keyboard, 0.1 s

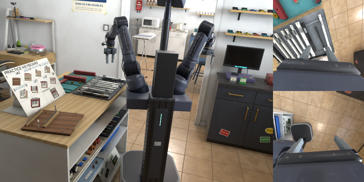R 612 436 1935, 0 100 0, 100 0 6, 110. L -199 509 2034, 1 100 -2, 66 1 75, 54. Base. Camera 1544, 3 35 93, 100 -8 0

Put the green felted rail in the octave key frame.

L> a24 f8 w5 q2 x5
